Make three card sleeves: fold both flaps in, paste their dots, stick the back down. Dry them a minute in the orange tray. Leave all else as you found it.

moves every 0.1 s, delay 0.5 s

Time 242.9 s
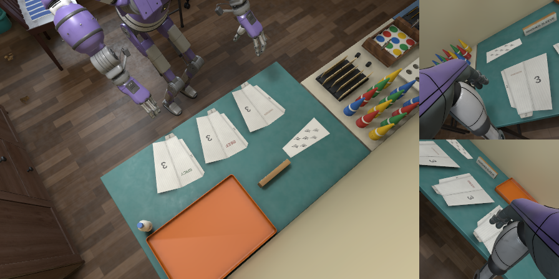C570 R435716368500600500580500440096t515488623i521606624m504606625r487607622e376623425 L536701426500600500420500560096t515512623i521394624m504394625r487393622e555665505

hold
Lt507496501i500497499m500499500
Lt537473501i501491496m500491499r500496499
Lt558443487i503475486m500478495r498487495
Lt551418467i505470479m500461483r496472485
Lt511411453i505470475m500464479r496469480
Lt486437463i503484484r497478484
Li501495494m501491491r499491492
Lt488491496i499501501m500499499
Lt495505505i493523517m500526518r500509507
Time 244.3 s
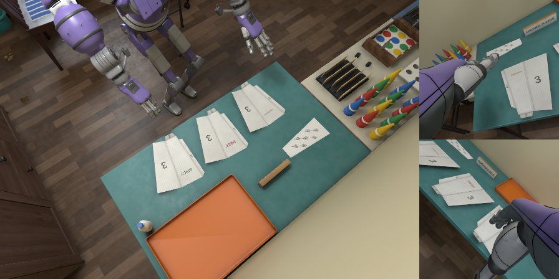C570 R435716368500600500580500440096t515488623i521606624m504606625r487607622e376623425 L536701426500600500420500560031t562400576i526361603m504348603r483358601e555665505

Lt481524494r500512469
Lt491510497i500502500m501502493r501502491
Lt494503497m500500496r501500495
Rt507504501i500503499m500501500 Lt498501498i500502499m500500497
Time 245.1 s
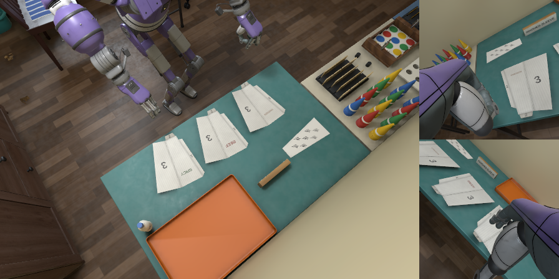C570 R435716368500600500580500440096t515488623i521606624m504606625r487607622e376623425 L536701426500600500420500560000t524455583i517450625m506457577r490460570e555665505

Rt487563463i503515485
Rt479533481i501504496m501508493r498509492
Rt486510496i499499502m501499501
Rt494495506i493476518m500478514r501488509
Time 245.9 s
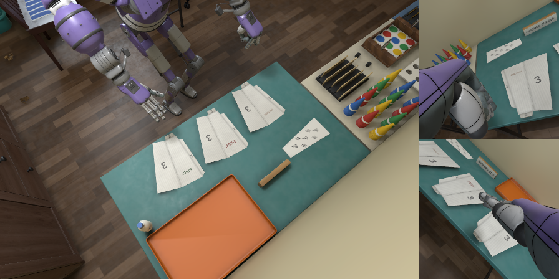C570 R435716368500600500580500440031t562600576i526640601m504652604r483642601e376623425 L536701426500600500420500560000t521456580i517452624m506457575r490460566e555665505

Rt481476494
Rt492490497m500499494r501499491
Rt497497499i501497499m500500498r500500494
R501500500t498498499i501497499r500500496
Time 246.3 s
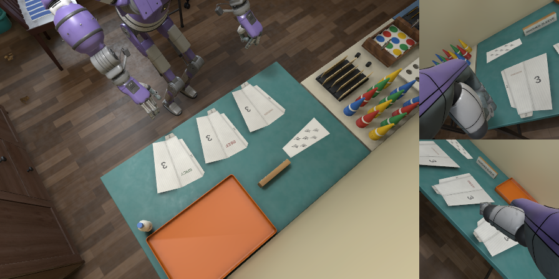C570 R435716368500600500580500440000t547577588i516574629m504561609r488568614e376623425 L536701426500600500420500560000t521456580i517452624m506457575r490460566e555665505

R503501499500500498500t497498498i501496499m500500499
R507503498500500495500i500497499
R512505496500501492500
R517506495501501490500
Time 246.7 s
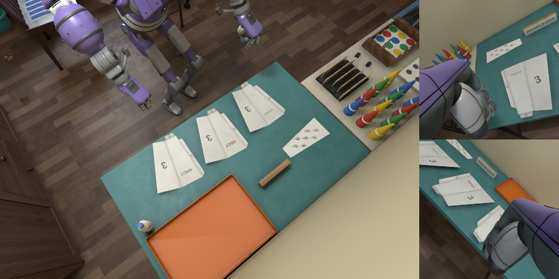C570 R435716368500600500580500440000t524547582i516553626m506543575r490540570e376623425 L536701426500600500420500560000t521456580i517452624m506457575r490460566e555665505

R522507494501501488500
R528508492501501485500
R533509492501502483500
R538509491501503482500
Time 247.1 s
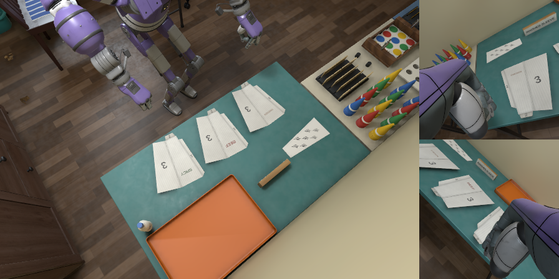C570 R437717367505600500580496440000t521545580i517548625m506544574r490540566e374627423 L536701426500600500420500560000t521456580i517452624m506457575r490460566e555665505

R542509492502503481500
R547510493502503481500
R552510495503503483500e509549470
R557511498504503484500
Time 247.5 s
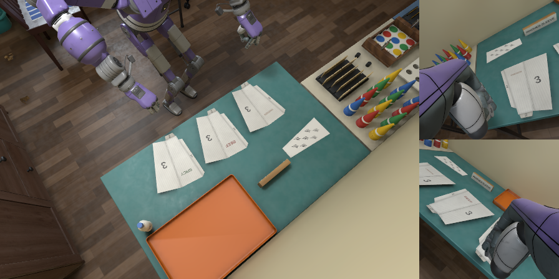C570 R448720364524597501577482438000t521544580i517548624m506544574r490540566e370639416 L536701426500600500420500560000t521456580i517452624m506457575r490460566e555665505

R561510502505503486500
R565509507505502488500
R565508512505501491500
R567506519506500493500e542542476
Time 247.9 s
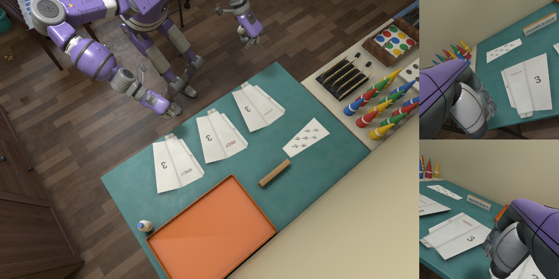C570 R467723361549587503567465434000t521544580i517548624m506544574r490540566e371658404 L536700426500600500420500560000t521456580i517452624m506457575r490460566e555665505

R567504525505498496500e550533478
R567500531504496498500e554526481
R563501537504495501500e555520485
R558499540503494502500e554515489
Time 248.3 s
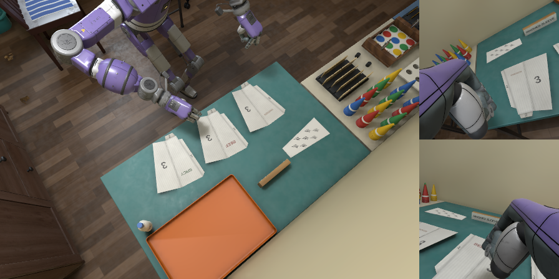C570 R494727363564577507557459429000t521544580i517548624m506544574r490540566e383678392 L536701426500600500420500560000t521456580i517452624m506457575r490460566e555665505

R552498542501493503500e552508492
R546498543500493504500e550506496
R539496541499493505500
R532496538499493505500
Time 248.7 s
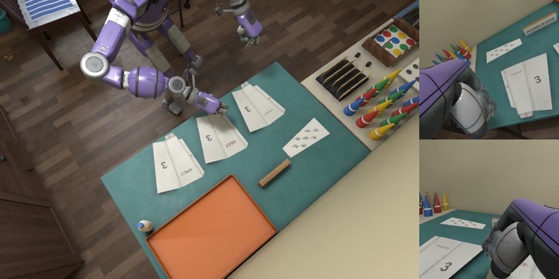C570 R522729374567573515558461428000t521544580i517548624m506544574r490540566e404690384 L536700426500600500420500560000t521456580i517452624m506457575r490460566e555665505

R525497533498494504500
R519497527498495503500
R513498521498496503500
R508498514499497502500
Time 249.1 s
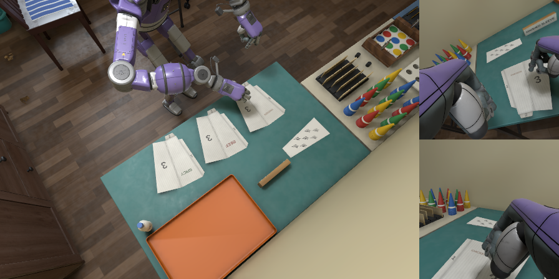C570 R543728392561576523567466434000t521544580i517548624m506544574r490540566e426692382 L536700426500600500420500560000t521456580i517452624m506457575r490460566e555665505

R504500507
hold
hold
hold
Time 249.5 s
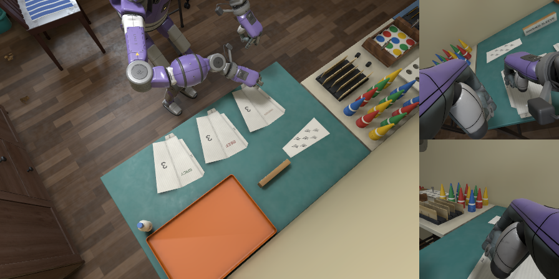C570 R552727405555580526574468441000t521544580i517548624m506544574r490540566e437692383 L536701426500600500420500560000t521456580i517452624m506457575r490460566e555665505

L514513508491501501500
L529526517483502503500
L536533523479503504500
L536532522478503503500
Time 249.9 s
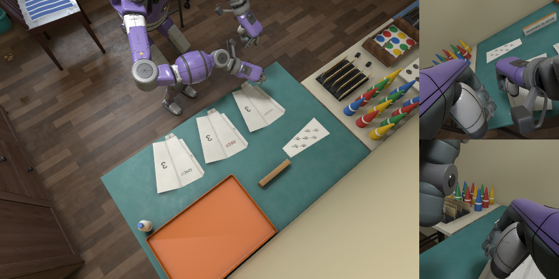C570 R554727408553581527576469443000t521544580i517548624m506544574r490540566e439692383 L536701426500600500420500560000t521456580i517452624m506457575r490460566e555665505

L534532521478503503500e500535570
L534533521478503503500e493531568
L535533521478503503500
L532530519480503503500
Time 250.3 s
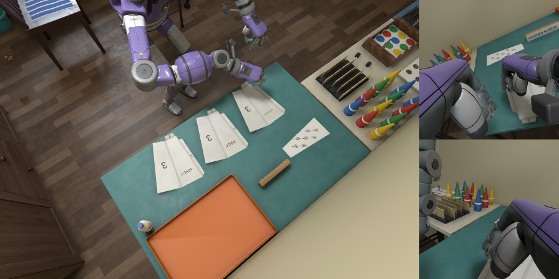C570 R554727408553580527576469443000t521544580i517548624m506544574r490540566e439692383 L545709431496598481422509561000t521456580i517452624m506457575r490460566e560676523

L520519513487502502500
L507507505
hold
L500500499
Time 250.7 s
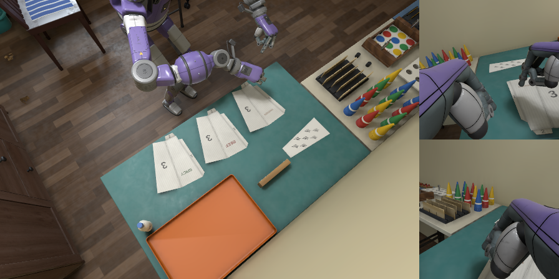C570 R554727408553580527576469443000t521544580i517548624m506544574r490540566e439692383 L559722438491587452424525559000t521456580i517452624m506457575r490460566e558690551

hold
R500506501e498526505 L499506499e495525500
R500515501500500501500e497558512 L499515499e489552499
R500523500e498575518 L500523500e485565498
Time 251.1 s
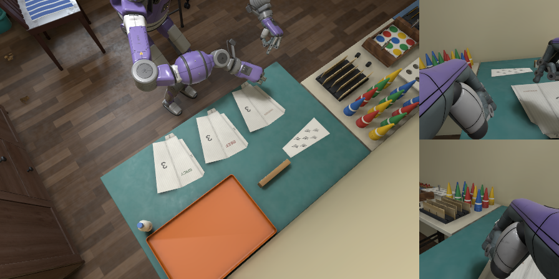C570 R554727408553580527576469443000t521544580i517548624m506544574r490540566e439692383 L565727441489581442424530558000t521456580i517452624m506457575r490460566e555693559

R500523499e500575522 L501522500e483565495
R500516499e502563524 L500516500e483556493
R499508499500500499500e504548525 Le483544491
Re503527518 L501501500
Le494509497
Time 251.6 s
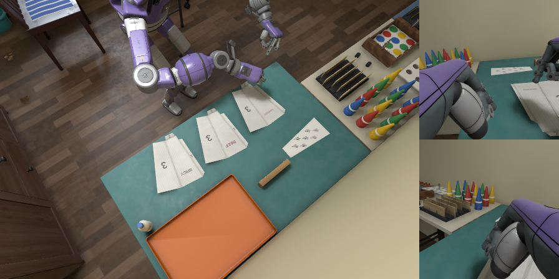C570 R554731408552581527576470443000t521544580i517548624m506544574r490540566e438711387 L564731441488581442424530558000t521456580i517452624m506457575r490460566e551711558

L500500500
hold
hold
B501503494
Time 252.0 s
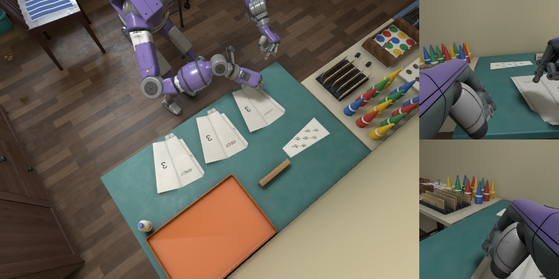C570 R554737408552581527576470443000t521544580i517548624m506544574r490540566e439731396 L564736441488581442424530558000t521456580i517452624m506457575r490460566e545728555

B504510482
B508519467
R502500501 B511525456
B512529448
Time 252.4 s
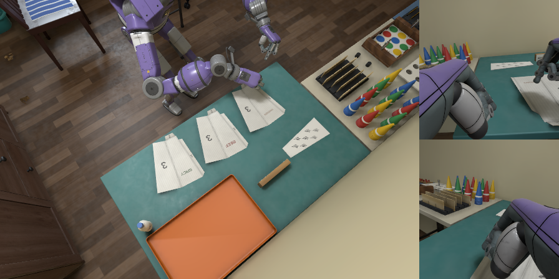C570 R554737408553581527576469443000t521544580i517548624m506544574r490540566e439732397 L564736441489581442424530558000t521456580i517452624m506457575r490460566e545729555

B513531445
B513530446
B511525454
B508519465
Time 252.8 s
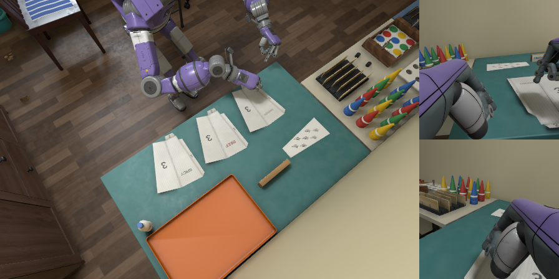C570 R552737403555581523572469438000t521544580i517548624m506544574r490540566e436732400 L564736435485581443428530562000t521456580i517452624m506457575r490460566e555729549

B505511480
hold
hold
hold
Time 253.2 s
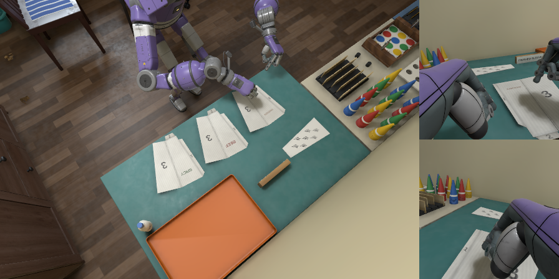C570 R546736394557581515562469428000t521544580i517548624m506544574r490540566e432732408 L564737423476581446438530573000t521456580i517452624m506457575r490460566e571729537

hold
hold
hold
hold
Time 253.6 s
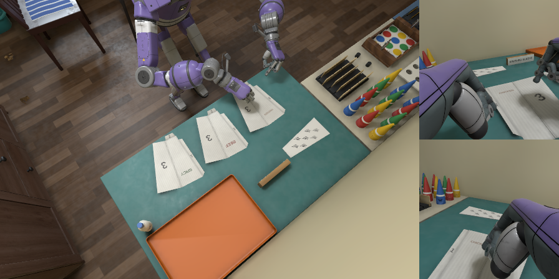C570 R544737390558581512558469424000t521544580i517548624m506544574r490540566e431732410 L563737419473581448442530576000t521456580i517452624m506457575r490460566e575729534

R514510495 L506511489
R528520489 L512522479
R534526487 L514527476
R528525489499501500500 L511524481
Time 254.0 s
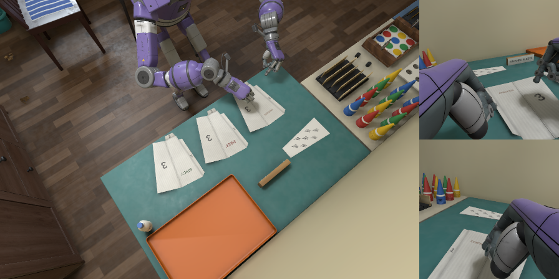C570 R544736390558581512558469425000t521544580i517548624m506544574r490540566e431732410 L563737419474581447442530576000t521456580i517452624m506457575r490460566e574729534

R516524495 L504522489499500499500
R505521499 L500519495
R500513501 L499512499
R500505501
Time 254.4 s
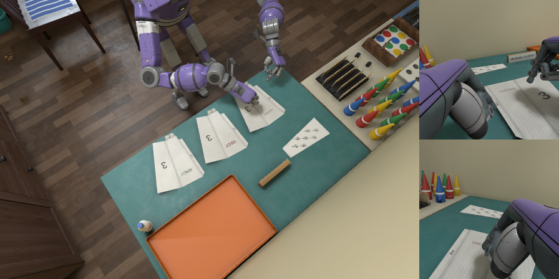C570 R553743387558581512558470425000t521544580i517548624m506544574r490540566e439733411 L567744412473581448442530576000t521456580i517452624m506457575r490460566e573731529

hold
L500500500
R500502500 L500501500
R499509500 L498505498
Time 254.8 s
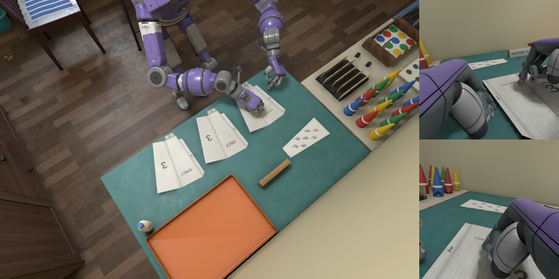C570 R557752385558581511558469424000t521544580i517548624m506544574r490540566e443736414 L568752409474581447443531576000t521456580i517452624m506457575r490460566e570735527

R499514501 L496509497
R499511501 L494508495
Ri500501501 L494503494
R500509501 L494499493
L494497493
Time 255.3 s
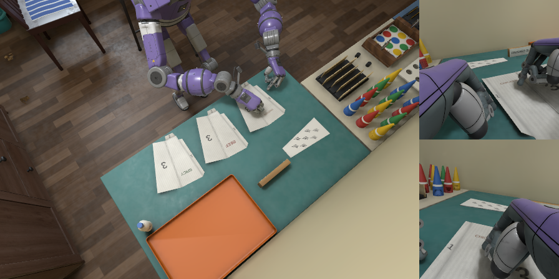C570 R557752386558581511557469424000t521544580i517548624m506544574r490540566e443737414 L568752409474581447443531576000t521456580i517452624m506457575r490460566e570735527

Ri499500500 L493495492i500499500
Ri499501500 L491495491
L492499491
L492503492
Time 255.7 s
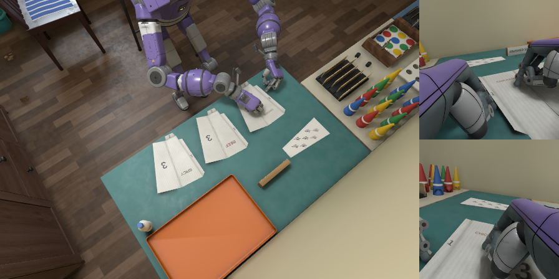C570 R557754386559580510557468425000t521544580i517548625m506544574r490540566e442737415 L565754407474581447443531576000t521456580i517452624m506457575r490460566e568737525

Ri499502501 L495512495
L498518498
L500514499
Ri500501500 L500514500i499494502
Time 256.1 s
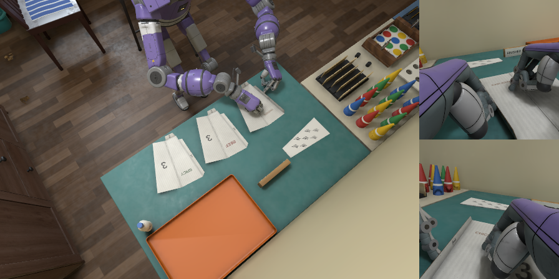C570 R557754386559580510557468425000t521544580i517548624m506544574r490540566e442737415 L562752404474581447443531576000t521456580i518454624m506457575r490460566e567738521

Li499496501
Ri500499500 L500514499
Ri500498499 Li499496501
hold
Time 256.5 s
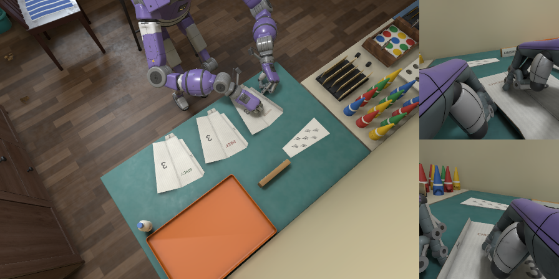C570 R557754386559580510557468425000t521544580i517548625m506544574r490540566e442737415 L561754403474580446443533575000t521456580i518455624m506457575r490460566e565739521

Ri500499500
Ri500498500 Li499495502
hold
hold
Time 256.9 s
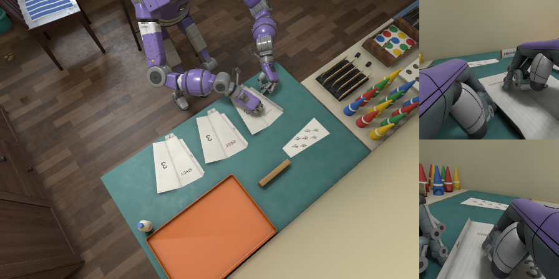C570 R557754386559580510557467425000t521544580i517549625m506544574r490540566e442737415 L561754403474580445443533575000t521456580i518455624m506457575r490460566e565739521

Li498494501
Ri499500500
R500507499i499500500 L500512499
R501501498i500499500 L500502499i498493502e504496499
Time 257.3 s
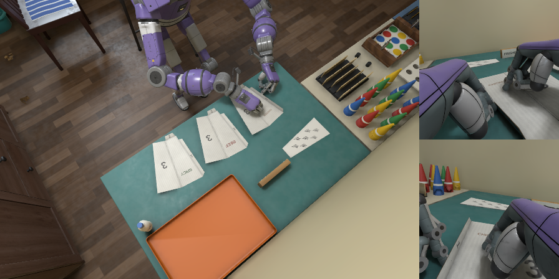C570 R557754386559580510557467425000t521544580i517548625m506544574r490540566e442737415 L561754403474580445443533575000t521456580i518454624m506457575r490460566e565739521

R502494497i500499500 L499491501503501499500
R502493498 L494484506502510489500i498493502
L487482513501519479500i499497501
L482486518501524474500i500501500
L480490519502525472500i501503499
L474494521502525471500
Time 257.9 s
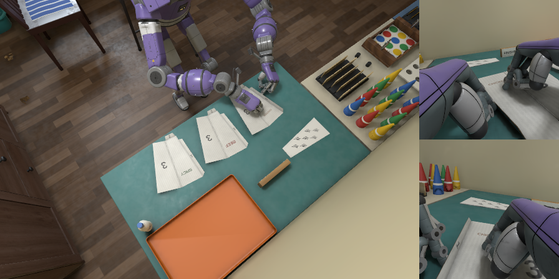C570 R557753385558581511557469424000t521544580i517547624m506544574r490540566e443737414 L560753403474581447443531576000t521456580i517451625m506457575r490460566e567738521

L468496525502526471500
L464499527502526472500
L465502525502526472500
L470509516502526471500
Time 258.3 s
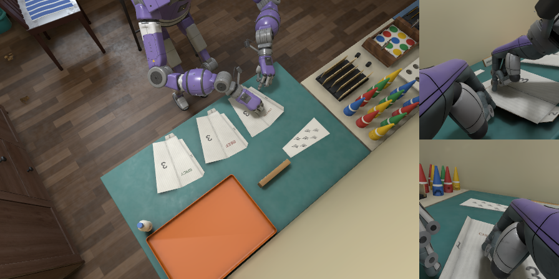C570 R557752385558581511557469424000t521544580i517547624m506544574r490540566e443736414 L554747410489588455483543589000t521456580i517451625m506457575r490460566e575728525

L479515506502524474500e506487487
L488512501501516484500
hold
L499500500500501499500
